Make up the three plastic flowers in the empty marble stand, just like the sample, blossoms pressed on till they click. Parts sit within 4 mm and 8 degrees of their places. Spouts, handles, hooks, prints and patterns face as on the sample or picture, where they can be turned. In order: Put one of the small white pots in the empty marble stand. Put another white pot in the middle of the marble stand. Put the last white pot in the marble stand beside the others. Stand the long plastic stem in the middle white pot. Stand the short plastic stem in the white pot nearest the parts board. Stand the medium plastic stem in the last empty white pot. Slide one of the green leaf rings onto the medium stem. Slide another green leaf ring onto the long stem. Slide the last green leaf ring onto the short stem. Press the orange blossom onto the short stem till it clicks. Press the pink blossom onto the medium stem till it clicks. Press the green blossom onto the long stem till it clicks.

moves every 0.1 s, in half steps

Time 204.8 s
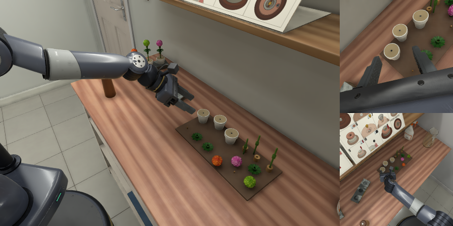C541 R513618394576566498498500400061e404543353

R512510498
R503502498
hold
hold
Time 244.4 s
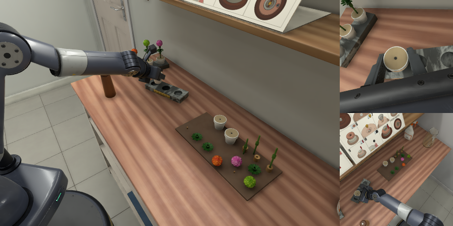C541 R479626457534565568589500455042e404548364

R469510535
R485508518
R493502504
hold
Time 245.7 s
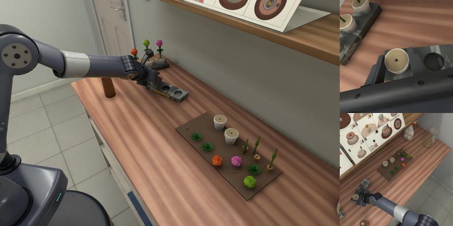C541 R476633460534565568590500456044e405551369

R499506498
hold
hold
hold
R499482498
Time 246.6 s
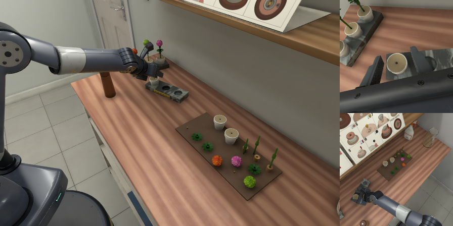C541 R478623458534565568589500455054e402547365

R542452427500506500508
R549474416500506500500
R553488409502508499500
R552498407502508499500
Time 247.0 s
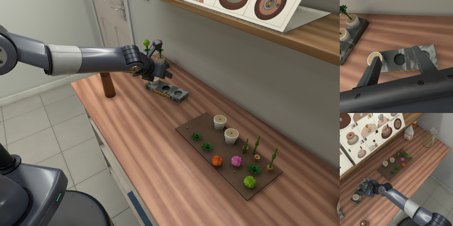C541 R488616441538565566587500450062e403543356

R552500407500508500500
R553502409500508500500
R553504409500508500500
R550502408500508500500
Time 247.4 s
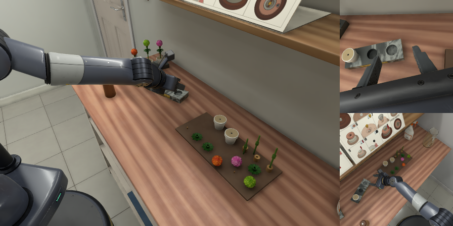C541 R498617423541565564584500446062e406543349

R551502410502508499500
R551502410502508499500
R552502407500508500500
R552500407499508498500
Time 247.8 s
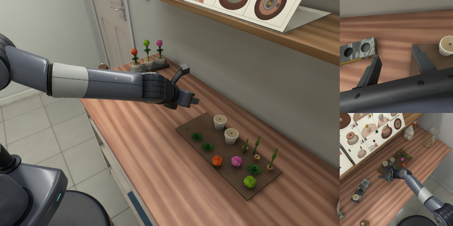C541 R511618402545564562581501441062e411544342

R552500407499508498500
R551502410500508500500
R554502408502506499500
R553506411502506499500
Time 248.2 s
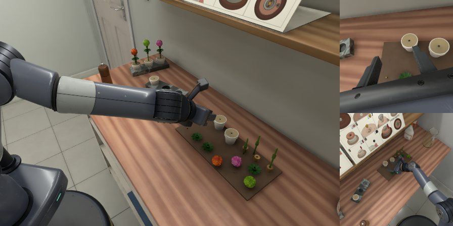C541 R522618384548564560578500437062e417547335

R555512414500506500500
R555522430
R552532450499502498500
R536530478
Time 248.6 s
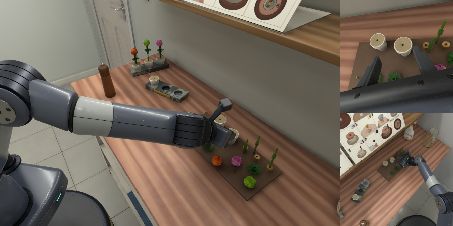C541 R535624367550564558576500435062e427555329

R519522497
R507510505
hold
hold
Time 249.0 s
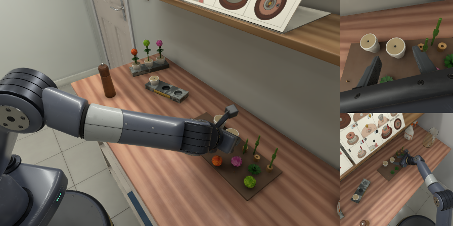C541 R538627367551564558576500435062e429558329

hold
R507508508500500500496
R514518517
R522526527
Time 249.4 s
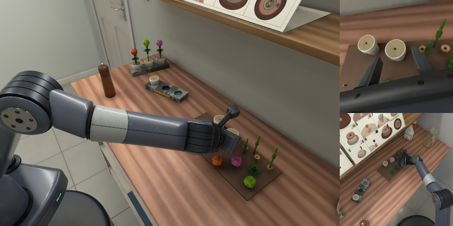C541 R541630370551564558576500434058e431560330

R524528530503502501500
R521524525
R512512514500500500500
hold
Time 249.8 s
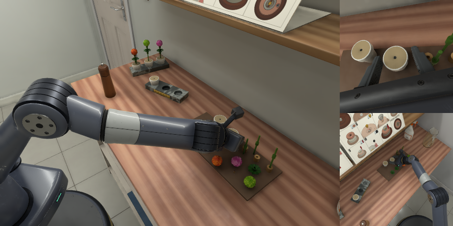C541 R545634375550564558575501434058e436566333

hold
hold
R497498499500500500481
hold
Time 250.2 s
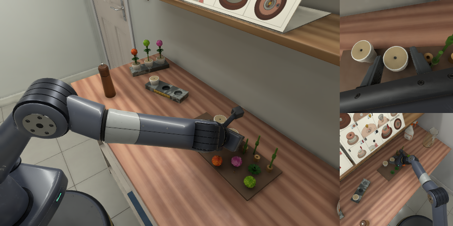C541 R544634375550564558575501434048e436566333

hold
R499498498
hold
R499498498500500500495
R497492499
R497482499
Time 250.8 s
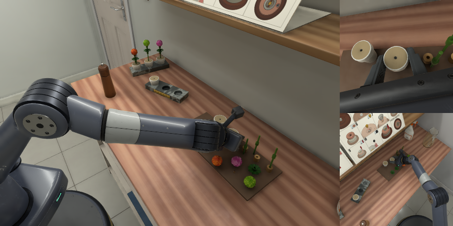C541 R544634374550564558575501434043e436566333

R497460502
R492438507501498497500
R479426523501496497500
R463428548500496500500
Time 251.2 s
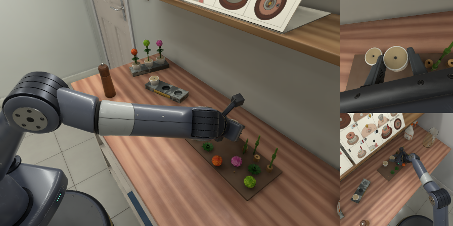C541 R543623377550563559576500435043e432561333

R449448569501496502500
R439474580500494500500
R436494586500492500500
R436504586500494500500
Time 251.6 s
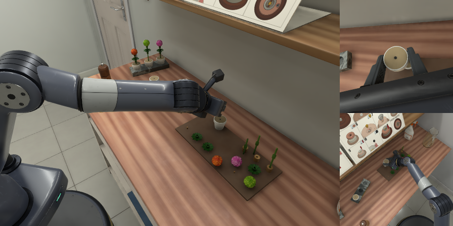C541 R531616394547564561579500438043e423553340

R436508586500494500500
R436508586500492500500
R434510587500492500500
R436510583502494499500
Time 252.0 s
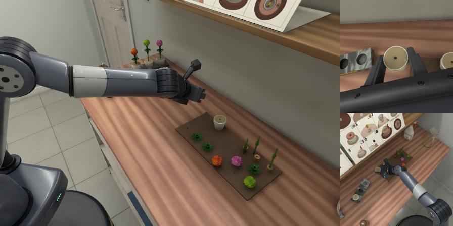C541 R517619413544564563582500442043e417549347

R436510586502494499500
R434508587500494500500
R436508586500494500500
R436510586500494500500
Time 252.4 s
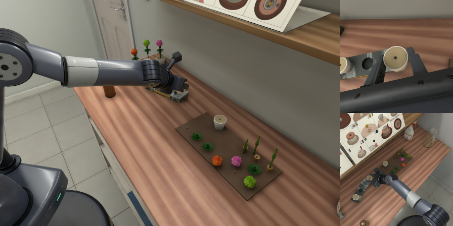C541 R505621429542564565584500445043e411548355

R438514582
R443516575501496502500
R455518559
R474516535
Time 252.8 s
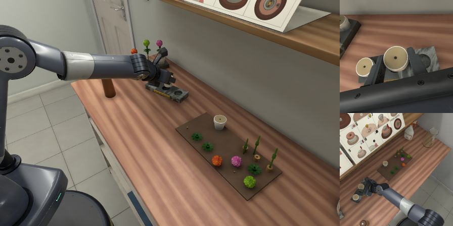C541 R492625447540564566585501448043e408549362

R485510515
hold
R497498499
hold
hold
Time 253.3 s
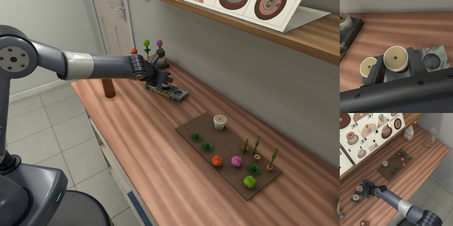C541 R489627450539564566586501448043e408549363

R501508497
R501518497499500498500
R499524498
R499522498
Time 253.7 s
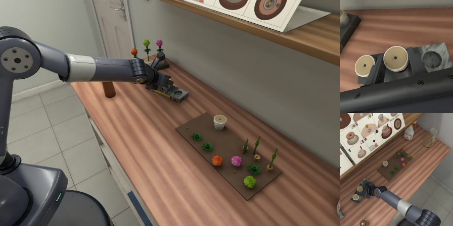C541 R489630450540564566586500448043e409550364

R499518498
R500512500502500499511
hold
R499500498
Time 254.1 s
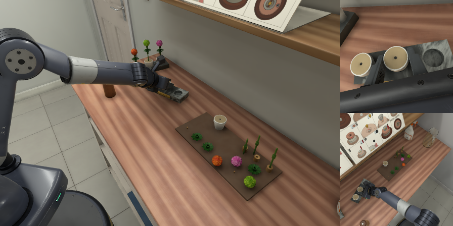C541 R490634450540563566586500448043e410552365

hold
hold
hold
hold
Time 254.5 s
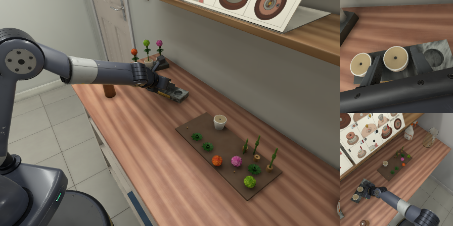C541 R490633450540563566586500448054e410552365

hold
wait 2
R497482499
R498462497
R505442488500502500500
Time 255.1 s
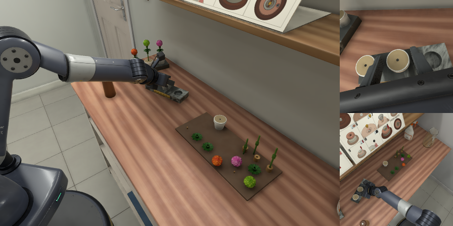C541 R489630450540563566586500448054e409550364

R513432474500504500500
R525438447500506500500
R538458424500506500508
R546480413500506500500
